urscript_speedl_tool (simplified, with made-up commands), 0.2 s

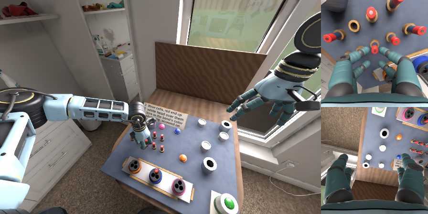R 291 261 235, 0 100 0, -99 0 13, 112, tips 19 -66 131, 19 66 131, -19 66 131, -19 -66 131. L -91 536 294, 0 100 -1, 67 -1 -74, 19, tips 18 17 131, 19 -18 131, -19 -18 131, -19 17 131. Base. Camera 597, 0 69 72, 100 0 0

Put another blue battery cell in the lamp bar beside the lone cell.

right: speedl(in_tool([0.000, 0.000, 0.000, 0.00, 0.00, 0.00]), a=5)
right: rq_move(0)
right: set_thumb([0.000, 0.000, 0.000])
right: set_index([0.000, 0.000, 0.000])
right: set_middle([0.000, 0.000, 0.000])
right: set_ring([0.000, 0.000, 0.000])
left: speedl(in_tool([-0.001, 0.003, 0.002, 0.00, 0.00, 0.00]), a=5)
left: rq_move(211)
left: set_thumb([0.000, 0.000, 0.000])
left: set_index([0.000, 0.000, 0.000])
left: set_middle([0.000, 0.000, 0.000])
left: set_ring([0.000, 0.000, 0.000])
set_base([0.000, 0.000, 0.00])
